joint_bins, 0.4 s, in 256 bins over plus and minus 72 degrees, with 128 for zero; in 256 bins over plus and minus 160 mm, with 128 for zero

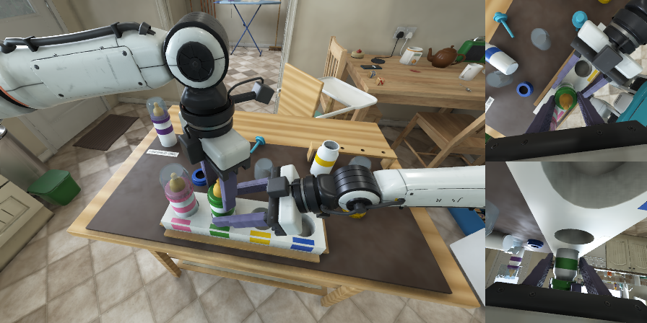R joints 86 49 -108 126 -104 13 -2, 375 42 935, 15 87 -47, -99 17 0, 66. L joints 98 23 -83 109 100 -97 -146, 374 45 988, 0 0 -100, -81 -59 0, 54. Torso joints 338. Base. Head 0 46. Camera 151 0 1308, 70 0 -72, 0 -100 0

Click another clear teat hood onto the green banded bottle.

131 130 126 129 133 127 123 131 128 128 128 128 128 128 128 132 128 128 128 128 128 128
